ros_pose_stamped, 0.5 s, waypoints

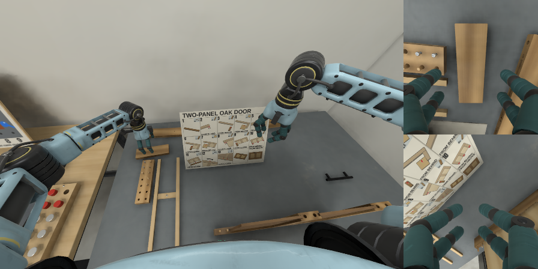R 404 -270 299, -1 0 -100, -70 -71 0, 21, tips 19 -18 131, 19 19 131, -19 19 131, -19 -18 131. L 557 226 90, 0 1 -100, 100 9 0, 80, tips 18 48 131, 19 -48 131, -19 -48 131, -19 48 131. Base. Camera 130 -9 667, 62 -6 -78, -10 -99 0
right_pose: {position: {x: 0.4036, y: -0.2698, z: 0.2990}, orientation: {x: 0.926, y: -0.378, z: -0.003, w: 0.001}}
right_gripper: {position: 0.0209}
right_thumb: {thumb_x: 0.0186, thumb_y: -0.0183, thumb_z: 0.1310}
right_index: {index_x: 0.0186, index_y: 0.0188, index_z: 0.1308}
right_middle: {middle_x: -0.0186, middle_y: 0.0187, middle_z: 0.1312}
right_ring: {ring_x: -0.0186, ring_y: -0.0184, ring_z: 0.1309}
left_pose: {position: {x: 0.5573, y: 0.2260, z: 0.0899}, orientation: {x: -0.676, y: -0.737, z: -0.002, w: 0.002}}
left_gripper: {position: 0.0799}
left_thumb: {thumb_x: 0.0182, thumb_y: 0.0482, thumb_z: 0.1313}
left_index: {index_x: 0.0186, index_y: -0.0479, index_z: 0.1310}
left_middle: {middle_x: -0.0186, middle_y: -0.0480, middle_z: 0.1313}
left_ring: {ring_x: -0.0186, ring_y: 0.0479, ring_z: 0.1310}
base: {forward: 0.0000, left: 0.0000, turn_left: 0.000}

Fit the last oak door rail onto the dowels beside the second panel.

right_pose: {position: {x: 0.4034, y: -0.2698, z: 0.2991}, orientation: {x: 0.926, y: -0.378, z: -0.003, w: 0.001}}
right_gripper: {position: 0.0211}
right_index: {index_x: 0.0186, index_y: 0.0197, index_z: 0.1307}
right_middle: {middle_x: -0.0186, middle_y: 0.0189, middle_z: 0.1312}
right_ring: {ring_x: -0.0186, ring_y: -0.0186, ring_z: 0.1310}
left_pose: {position: {x: 0.5591, y: 0.2239, z: 0.0153}, orientation: {x: -0.673, y: -0.740, z: 0.001, w: 0.000}}
left_gripper: {position: 0.0803}
left_thumb: {thumb_x: 0.0183, thumb_y: 0.0483, thumb_z: 0.1312}
left_index: {index_x: 0.0186, index_y: -0.0473, index_z: 0.1312}
left_middle: {middle_x: -0.0186, middle_y: -0.0483, middle_z: 0.1313}
left_ring: {ring_x: -0.0186, ring_y: 0.0483, ring_z: 0.1310}
base: {forward: 0.0001, left: 0.0000, turn_left: 0.000}
